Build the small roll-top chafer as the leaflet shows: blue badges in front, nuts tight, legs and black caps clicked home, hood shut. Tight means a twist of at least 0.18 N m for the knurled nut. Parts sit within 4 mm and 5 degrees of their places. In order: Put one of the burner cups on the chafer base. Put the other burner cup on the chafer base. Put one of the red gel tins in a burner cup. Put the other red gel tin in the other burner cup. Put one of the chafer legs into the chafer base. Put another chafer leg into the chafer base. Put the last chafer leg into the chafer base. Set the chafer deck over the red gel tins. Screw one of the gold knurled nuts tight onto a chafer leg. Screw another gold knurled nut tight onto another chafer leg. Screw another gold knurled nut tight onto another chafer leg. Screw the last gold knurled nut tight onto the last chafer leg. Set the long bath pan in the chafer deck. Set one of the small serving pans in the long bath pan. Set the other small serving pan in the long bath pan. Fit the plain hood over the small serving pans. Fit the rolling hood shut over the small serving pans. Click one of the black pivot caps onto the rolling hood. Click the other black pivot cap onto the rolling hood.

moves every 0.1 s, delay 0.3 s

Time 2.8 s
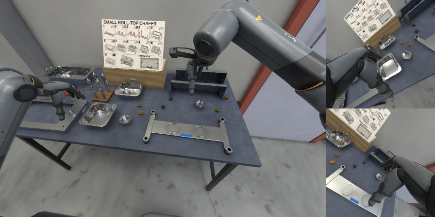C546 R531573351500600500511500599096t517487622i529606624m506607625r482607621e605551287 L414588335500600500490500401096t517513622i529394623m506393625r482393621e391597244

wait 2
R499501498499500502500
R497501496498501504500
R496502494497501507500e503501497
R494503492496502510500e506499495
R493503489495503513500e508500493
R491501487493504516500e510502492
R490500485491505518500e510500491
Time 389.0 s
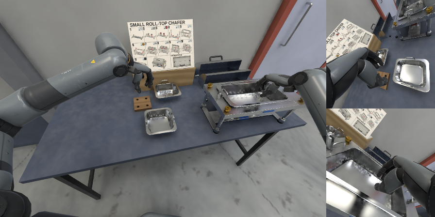C546 R625601373496597523482477596017t517529624i525563625m506563625r486563621e620586255 L483586363499600500440499420039t517481623i526425625m506425624r487460566e400564290

Ri500502500m500501500
hold
hold
hold
hold
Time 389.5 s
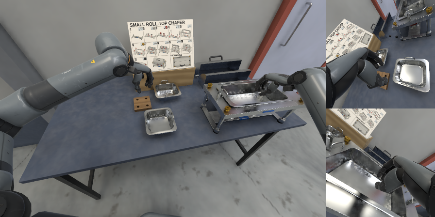C546 R625601373496597523482477596016t517530623i525563624m506563624r486563620e620586255 L483586363499600500440499420039t517481623i526425625m506425624r487460566e400564290

R501500500
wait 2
R500500500
hold
R506500501
R517500504
R527500507
R530501509
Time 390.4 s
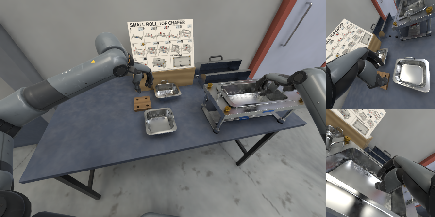C546 R626601373496597523482477596016t517530623i525563624m506563624r486563620e620585256 L483586363499600500440500420039t517481623i526425625m506425624r487460566e400564291

R531501509
R531501508
R529502507
R525506507500501499500
R518511505
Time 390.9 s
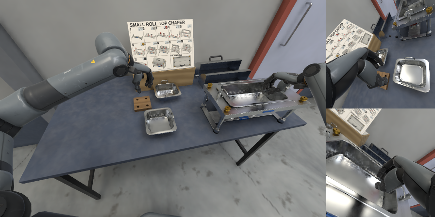C546 R641601377495597523482477596016t517530623i525563624m506563624r486563620e618579264 L482586363499600500440500420039t517481623i526425625m506425624r487460566e400564290

R508516503
R503517501
R503513500
R504508500
R504503500
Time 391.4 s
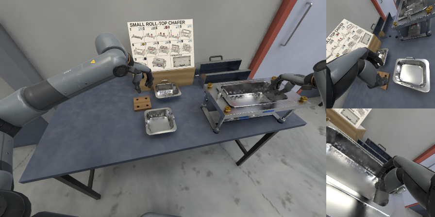C546 R650607380496597523482477596016t517530623i525563624m506563624r486563620e615575270 L482586363499600500440499420039t517481623i526425625m506425624r487460566e400564290

R504501500
hold
hold
hold
R501499500
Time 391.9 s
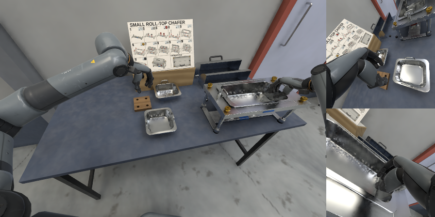C546 R652610380496597523482477596016t517530623i525563624m506563624r486563620e614574272 L482586363499600500440499420039t517481623i526425625m506425624r487460566e400564291

R502499501
R502500501
hold
Rr500500501
hold
hold
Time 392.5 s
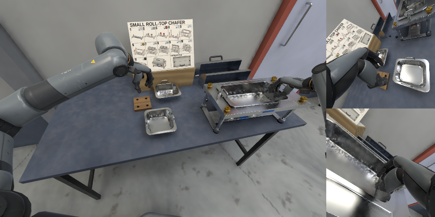C546 R653610381496597523482477596016t517530623i525563624m506563624r486563620e614573273 L483586363499600500440500420039t517481623i526425625m506425624r487460566e400564291

Rr500501500
hold
R502500500
R503500500
hold
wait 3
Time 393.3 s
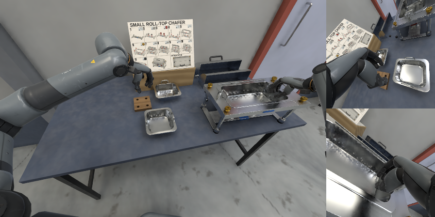C546 R654610381497597523482477596016t517530624i525563624m506563624r486563621e614573273 L483586363499600500440500420039t517481623i526425625m506425624r487460566e400564291

R498495500
R495489499
R495484499
R498483499
R499487500
hold
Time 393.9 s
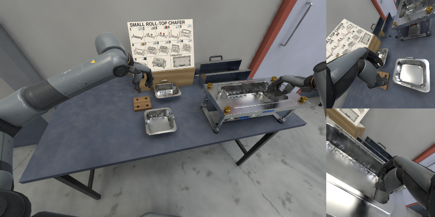C546 R652606380497597523483477596016t517530624i525563624m506563624r486563621e615573271 L482586363499600500440499420039t517481623i526425625m506425624r487460566e400564291

R500499500
hold
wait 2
R500497500t500498500i500502500m500502500r500502500
R500494500t500497500i500503500m500503500r500503500
R500492500t500496500i500505500m500505500r500504500
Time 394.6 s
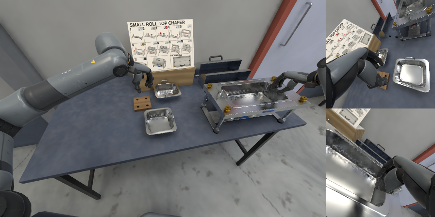C546 R652602380497597523482477596016t517530624i525563624m506563624r486563621e615572272 L482586363499600500440499420039t517481623i526425625m506425624r487460566e400564291

R500492500t500498500i500503500m500503500r500502500
R500492500t500495500i500505500m500505500r500505500
R500492500t500497500i500502500m500502500r500503500
R499493499t500494500i500505500m500505500r500505500
R499493499t500498500i500502500m500502500r500502500
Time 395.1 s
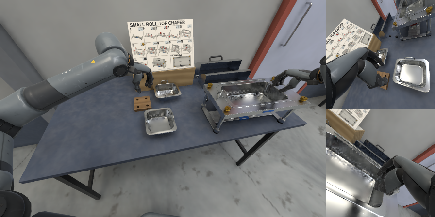C546 R652599381497597523482477596024t517527624i525567624m506567624r486567621e616571272 L483586363499600500440499420039t517481623i526425625m506425624r487460566e400564291

R499493499t500494500i501506500m500506500r500505500
R496492499t500498500i500502500m500502500r500502500
R487494496t500495500i500504500m500504500r500504500
R477496493501499500500t500497500
R466497489
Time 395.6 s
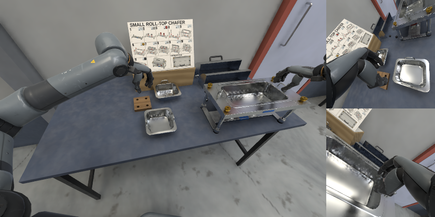C546 R651595380497597523483477596038t517520624i526574625m506574625r485574621e616570271 L482586363499600500440499420039t517481623i526425625m506425624r487460566e400564291

R456497485501500501500i500501500m500501500r500501500e510520469
R450498484502500501500e508519470
R449498484e504518475
R450498484501500501500
R451499485501499501500
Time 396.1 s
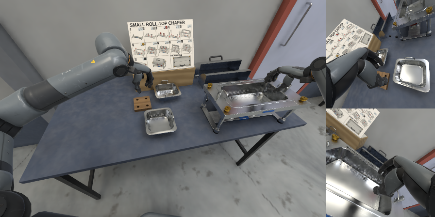C546 R631593374497597525482475595043t517517624i526577625m506577625r485577621e621581257 L482586363499600500440499420039t517481623i526425625m506425624r487460566e400564291

R451499485501499501500
R450498484t500499500m500501500r500501500
R449498484501500501500
R450498485
R451499485501499501500
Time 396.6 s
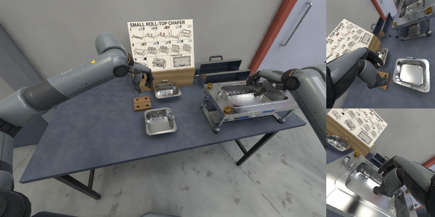C546 R604592365496596527482472594044t517517624i526577625m506577625r485577621e621589248 L482586363499600500440499420039t517481623i526425625m506425624r487460566e400564291

R451499485i500501500
R450499484501499500500
R450498485
R450498485501500501500
R450498485501500501500
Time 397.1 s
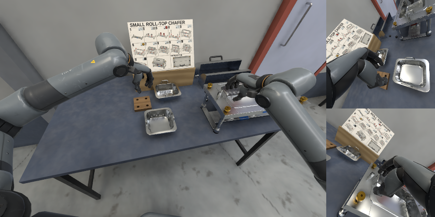C546 R576591356495595530482469593045t517516624i526577625m506578625r485578621e617595247 L482586363499600500440499420039t517481623i526425625m506425624r487460566e400564291

R450498484501500500500
R451498484501499500500
R451498484501499501500
R450499485501500501500
R450500485501500500500
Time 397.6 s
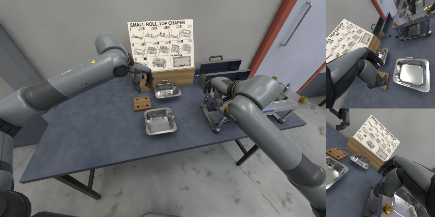C546 R548589348494594533482467593045t517516624i526578625m506578625r485578621e610600255 L483586363499600500440499420039t517481623i526425625m506425624r487460566e400564291

R450502484502499500500t500499500m500501500r500501500
R451508485
R454516486
R459526487501500501500
R466534489
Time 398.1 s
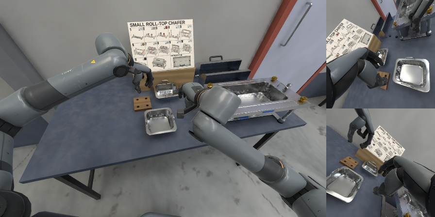C546 R523590340494593535482464592046t516516624i526578625m506578625r485578621e600603264 L483586363499600500440499420039t517481623i526425625m506425624r487460566e400564290

R474542492
R483548495e499510485
R490551497e505509482
R496551499e506508481
R499544499e505507483
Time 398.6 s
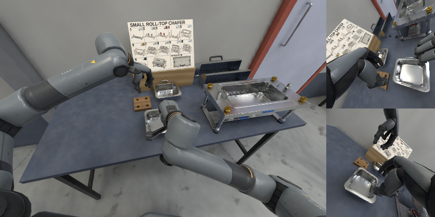C546 R503611334493593536483463591046t516515624i526578625m506579625r485578621e589610263 L483586363499600500440500420039t517481623i526425625m506425624r487460566e400564291

R501533499e504505488
R501519500
R500509500
hold
hold
